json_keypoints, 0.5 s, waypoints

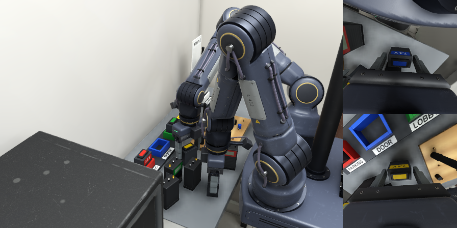R 378 52 47, 0 0 -100, -42 -91 0, 74. L 245 151 46, 0 0 -100, -31 95 0, 74. Base. Camera 17 915 763, 38 -77 -52, -89 -45 1
{"right": {"points": [377.2, 52.5, 167.5, 397.4, 95.0, 47.5, 358.1, 9.8, 47.4]}, "left": {"points": [245.7, 151.6, 166.2, 230.8, 195.9, 46.2, 260.2, 106.7, 46.3]}, "base": [0.0, 0.0, 0.000]}

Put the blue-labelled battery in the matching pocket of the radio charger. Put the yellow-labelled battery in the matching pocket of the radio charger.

{"right": {"points": [377.6, 52.3, 167.2, 385.8, 69.2, 47.2, 370.0, 35.1, 47.2]}, "left": {"points": [246.4, 151.7, 166.3, 240.3, 169.5, 46.3, 252.0, 133.7, 46.3]}, "base": [-0.1, 0.0, 0.000]}
